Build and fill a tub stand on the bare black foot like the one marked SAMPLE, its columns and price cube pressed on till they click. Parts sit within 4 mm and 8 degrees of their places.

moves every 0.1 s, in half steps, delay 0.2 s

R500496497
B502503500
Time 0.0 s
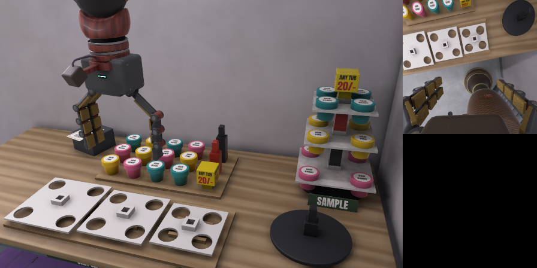C526 R461572387500600499590500456132e448455294

B507510500
R500498500 B513521500
B519531500
B525540500
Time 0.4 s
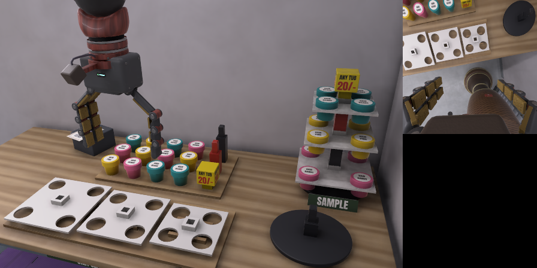C526 R459572391499600500590500456132e445456299

B530548500
B534553500
B536556500
B536557500
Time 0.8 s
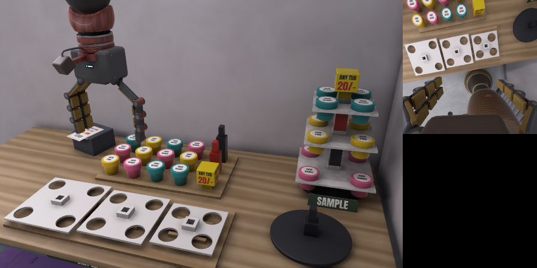C526 R447572411500600499590500456132e433456318

B535555500
B532552500
B529546500
B524539500
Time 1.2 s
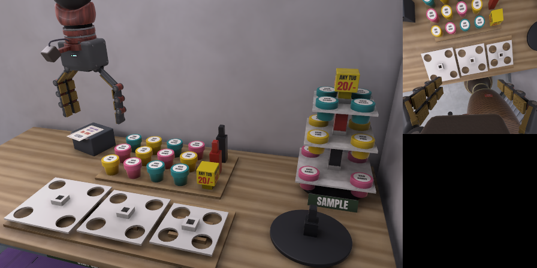C526 R433572435500600499590500456132e419455340

B519529500
B512519500
B506509500
hold
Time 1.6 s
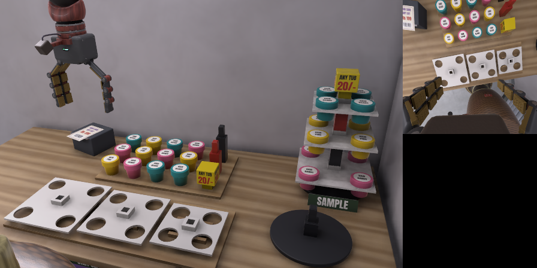C526 R425572448500600499590500456132e411455353

hold
hold
hold
R492512503500500500460
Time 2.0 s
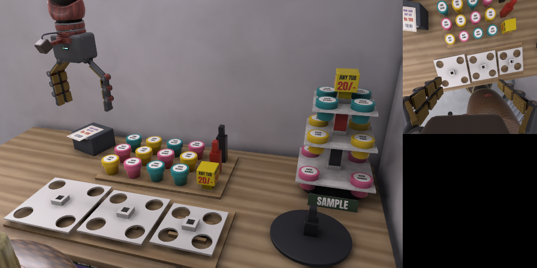C526 R425572447500600499590500455132e411455354

R484526499500498500460
R473550497500496500460
R462570500
R455584501501494501500
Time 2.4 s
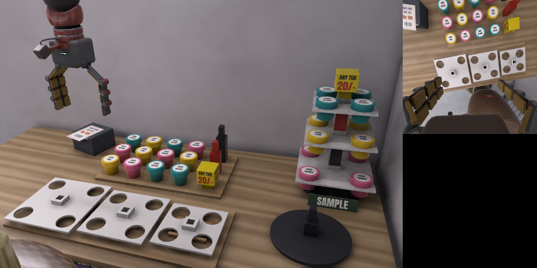C526 R421578448500600499590500457131e411456357

R451588503503492500460
R451588503503492500460
R450588500501492501460
R452588501501492501460
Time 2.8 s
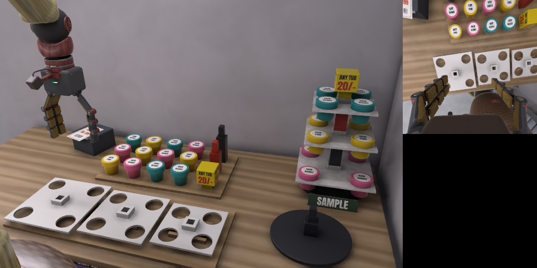C526 R411597449501600499592499461101e409461367

R451588503501492501461
R451588503501492501500
R452584501501492501500
R459572503503494500500
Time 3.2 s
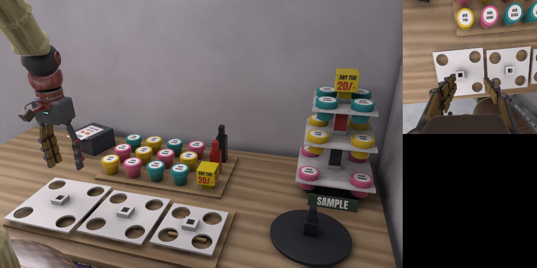C526 R401616450501600499594499466064e405468380

R466560501504496501500
R477540501503498503500
R486524498
R494508500
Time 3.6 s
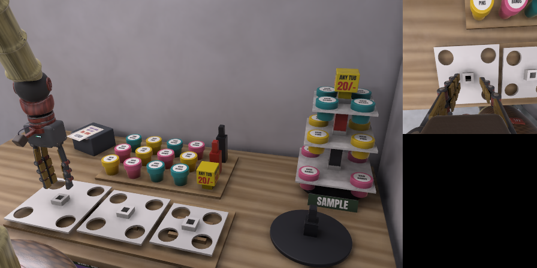C526 R393630450501600499595499469052e401475389

hold
hold
hold
R500496497500498500500
hold
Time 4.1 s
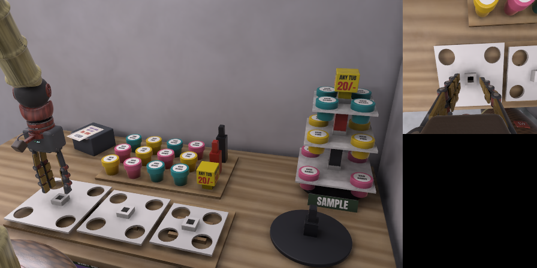C526 R392631451500600500595500469052e401475390

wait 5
R501494496
hold
R501494496
hold
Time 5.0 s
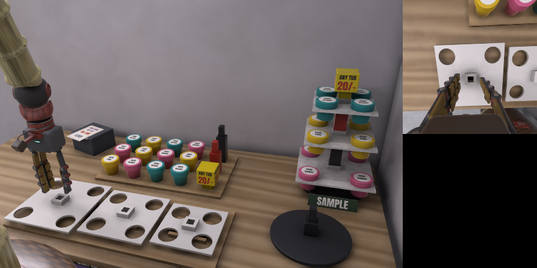C526 R392631450500600500595500470052e401475390

hold
R503508494
R503520491
R503528491
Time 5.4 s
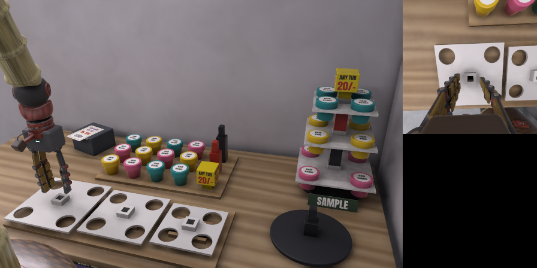C526 R392631450500600500595500470052e401475390

R503528494
R501522496
R501514496501502501476
hold
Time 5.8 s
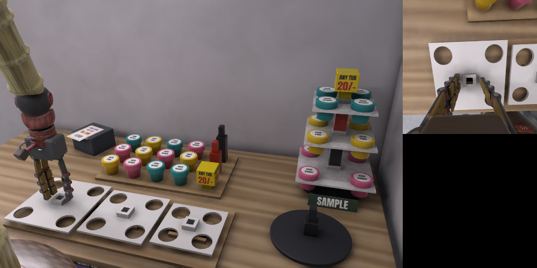C526 R393638449500600499595500470052e400479393

R500500497
R500498497
hold
hold
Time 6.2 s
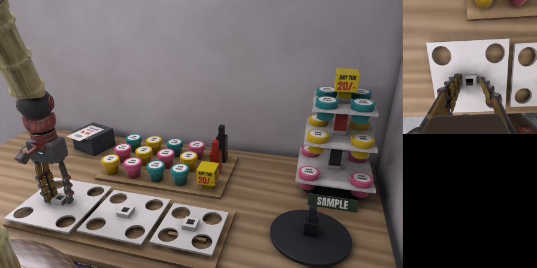C526 R393639449500600500595500469050e400479394

hold
hold
hold
hold
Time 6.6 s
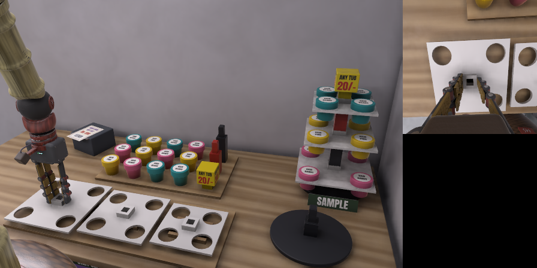C526 R393639449500600500595500469036e400479394

R501498499500500500490
hold
hold
hold
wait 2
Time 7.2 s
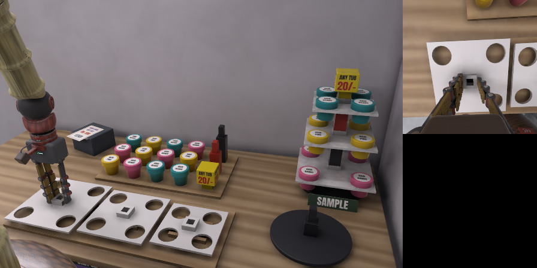C526 R393639449500600500595500469036e400479394

hold
R504480496
R511462494
R534440491
R559430484
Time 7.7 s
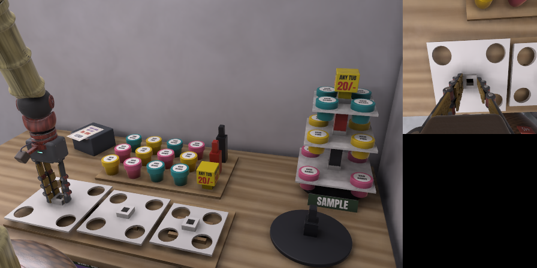C526 R394636449500600500595500469035e401477392

R583434479
R598448474
R607462474500500497500
R608470476
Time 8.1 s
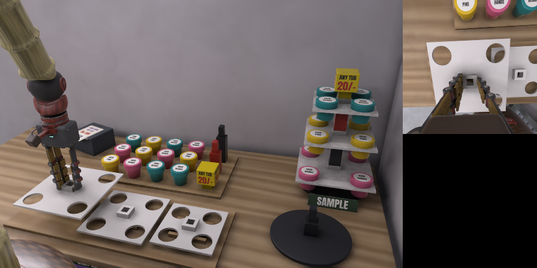C526 R409624445499600500595501469035e409470381

R608476473
R611480473
R612484471
R614486473
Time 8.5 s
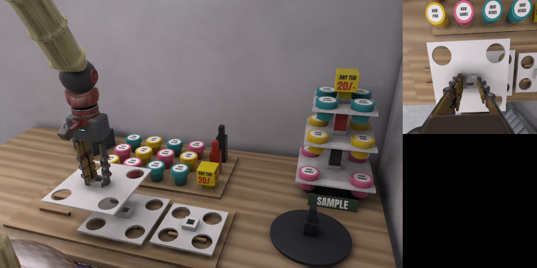C526 R431619441499600501595501469035e418467376

R614488473
R614490473500498497500
R614494473
R614494473
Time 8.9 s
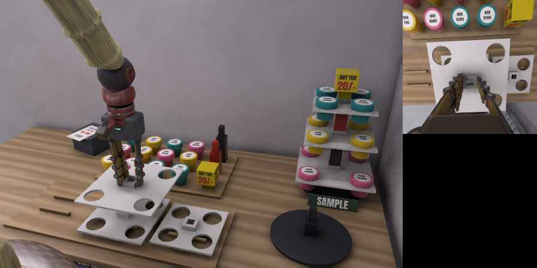C526 R455617436499600501595501469035e427467373

R614496473
R612496471
R612496471
R614494473
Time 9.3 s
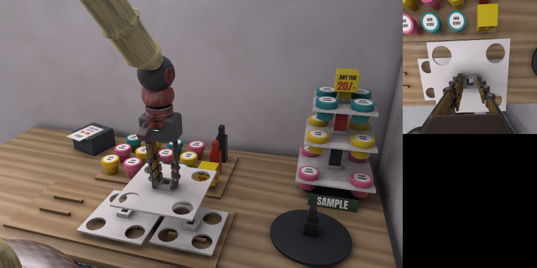C526 R478617430499600501595501470035e437469373

R614496473497500497500
R614496473
R612496474
R612496474
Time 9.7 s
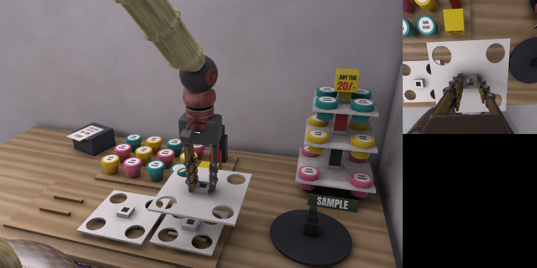C526 R502617425499600500595501470035e448473373

R611496473
R611496473
R612494474
R611494473
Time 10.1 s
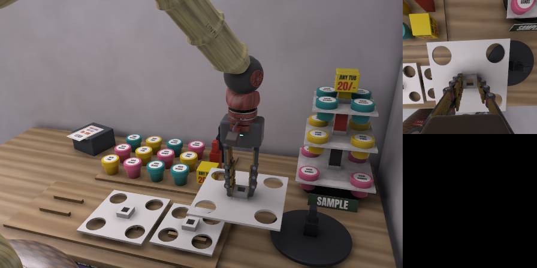C526 R525617420499600500595501470035e461478373

R610496474
R605496476
R593494477
R579494481
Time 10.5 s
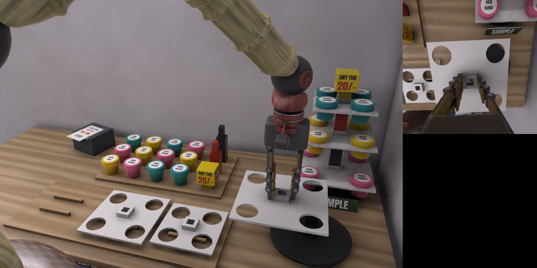C526 R548617415499600500595501470035e474486372

R553494487
R532494492
R513494495
hold
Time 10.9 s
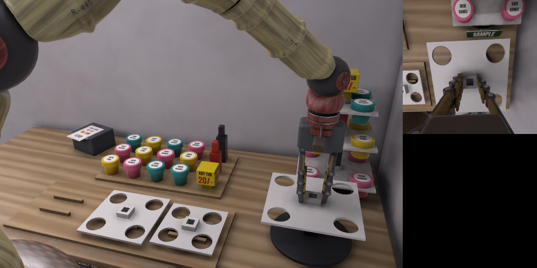C526 R561617412499600500595500470035e481491371

hold
hold
hold
hold
R496494502
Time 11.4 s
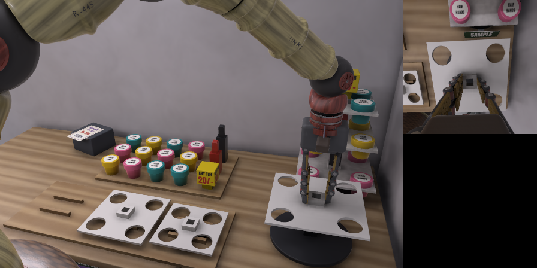C526 R562617412500600500595500470035e481491371

hold
R494494500
hold
hold
hold
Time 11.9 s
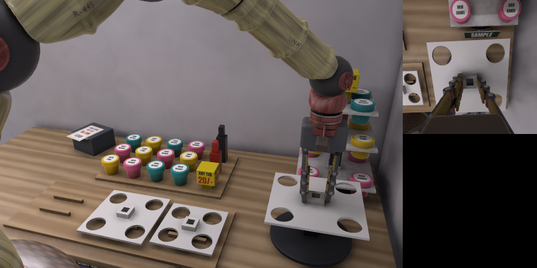C526 R562617412500600500595500470035e481491371

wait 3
R497496500
R496500502
R496506502501498499500
R496506502
R496506502
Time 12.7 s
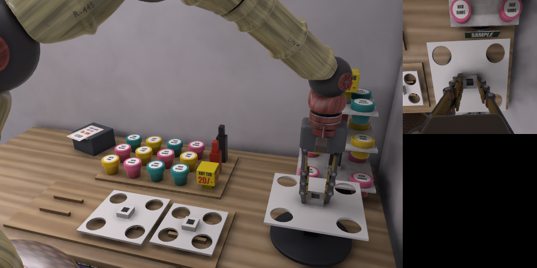C526 R561619413500600500596500470035e481492371

R496504502
R497506500
R497506500
R497506500
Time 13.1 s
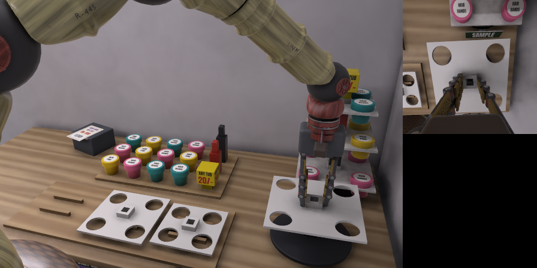C526 R561621413500600500596500471035e482493372

R496506499
R497506497
R497510497
R497508500
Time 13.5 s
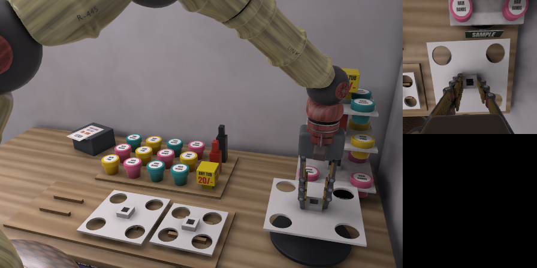C526 R561623413500600500596500471035e482494372

R497504500
R497504500
R497504500
R497506500
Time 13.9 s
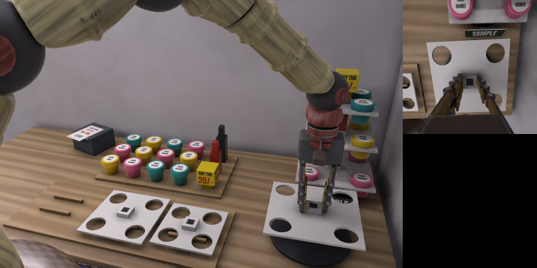C526 R561626413500600500596500471035e483495373

R499506499
R499506499
R497504500
R497504500
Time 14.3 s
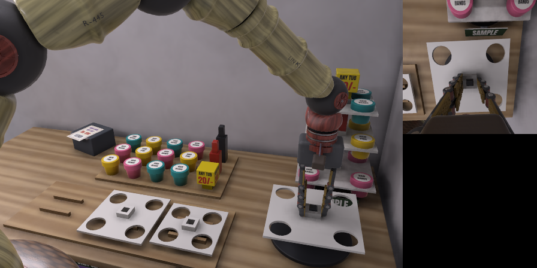C526 R561628413500600500596500471035e484496373

R497506500
R497506500
R499504499
hold
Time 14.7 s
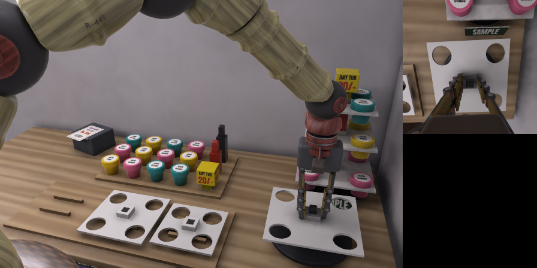C526 R561630413500600500596500471035e485498373

hold
hold
R497496500500500500517
R497494500
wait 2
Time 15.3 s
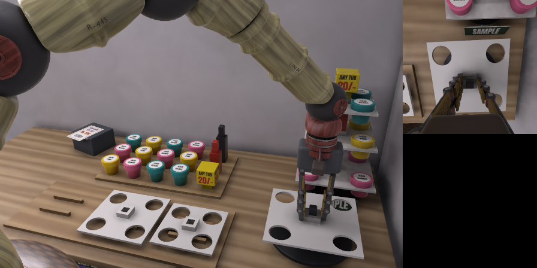C526 R561631413500600500596500471035e485498374

hold
hold
hold
hold
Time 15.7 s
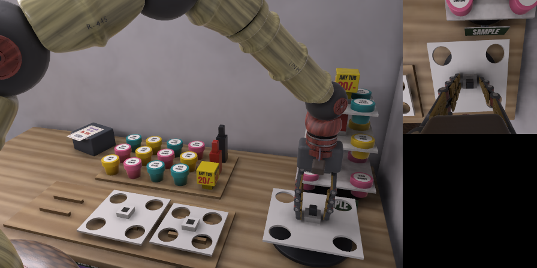C526 R561630413500600500596500471053e485498374

R497480497
R496460499
R492438506
R482430516500500500516
R469430539
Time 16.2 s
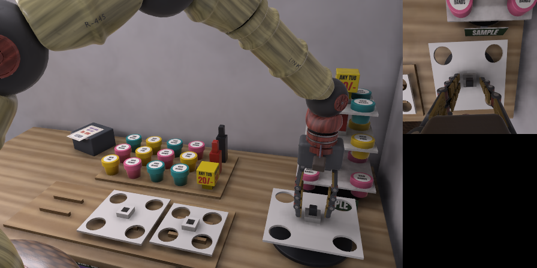C526 R561626413500600500596500471053e482494373

R455436562
R446448578500502500500
R440458584
R436472585
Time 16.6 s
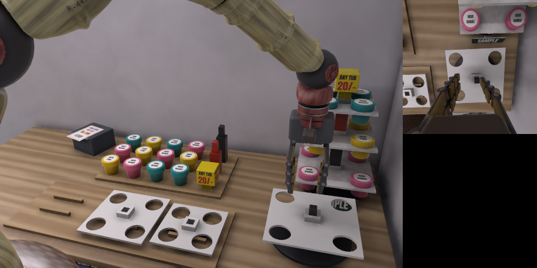C526 R554612423501600500596500471053e475488376

R436476585501502501500
R437480587
R436482588501502501500
R435486590
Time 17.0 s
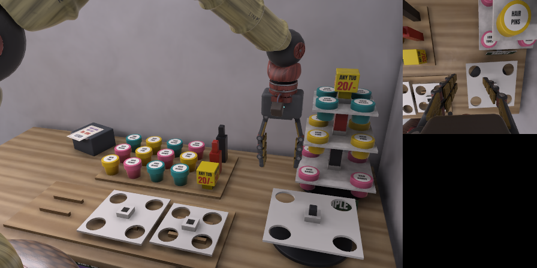C526 R542607441501600500595500469069e468486383

R435488590500502500500
R436490588500502500500
R436492588501502501500
R436492588501502501500
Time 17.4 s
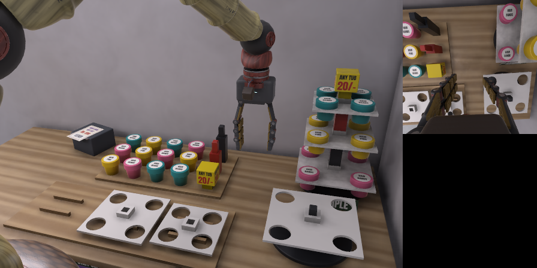C526 R528605460501600500595499468069e462487393

R436494588
R436496588501502501500
R436498588
R436498588503502500500
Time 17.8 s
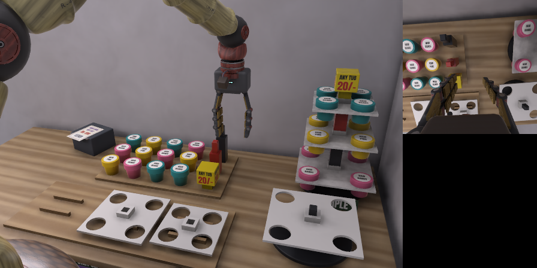C526 R515604479500600499594500467069e457491402

R436498588501502499500
R439508585
R442524582501502501500
R448546572
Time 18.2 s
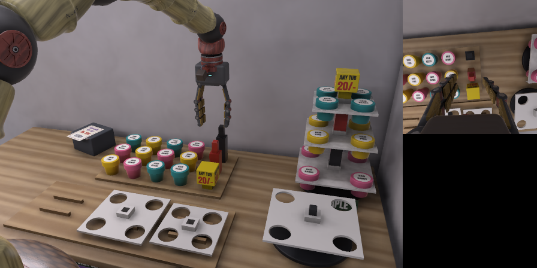C526 R501604498501600499594499465069e451498413

R457564561
R471570539
R486566520
R496548504
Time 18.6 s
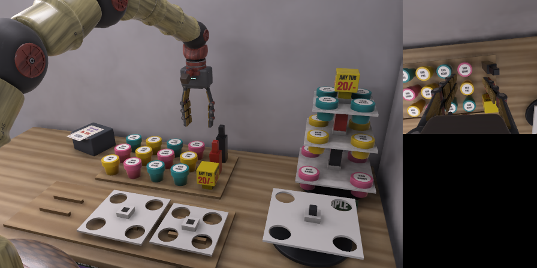C526 R491616513500600499593500464069e449511423

R501528499
R501510496
hold
hold
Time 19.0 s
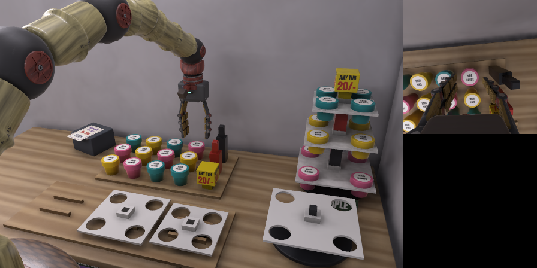C526 R490625515500600500593500464069e449515425

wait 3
R501498496
R504498496
R504496496
hold
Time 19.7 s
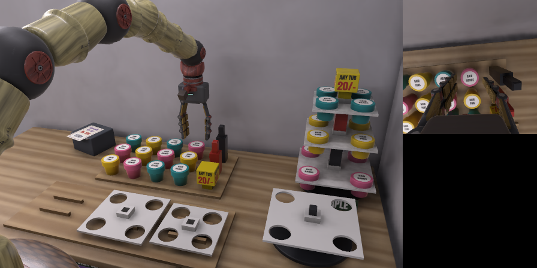C526 R490626515500600500593500464069e449515425

hold
hold
hold
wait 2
R498508496
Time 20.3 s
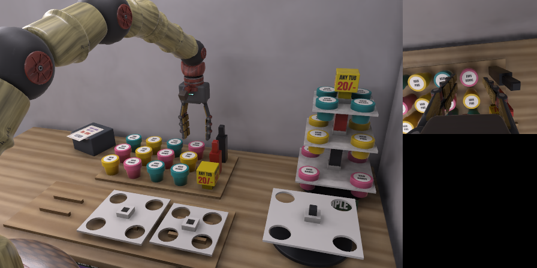C526 R490626515500600500593500464069e450515425

R498520496
R497530497
R499530499
R498524496
R500516494500500500486
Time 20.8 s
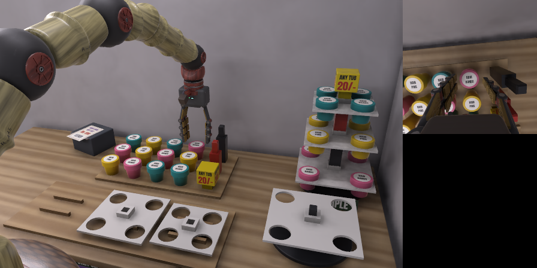C526 R490630515500600500593500464069e450518426

R501506496
hold
hold
R500496497
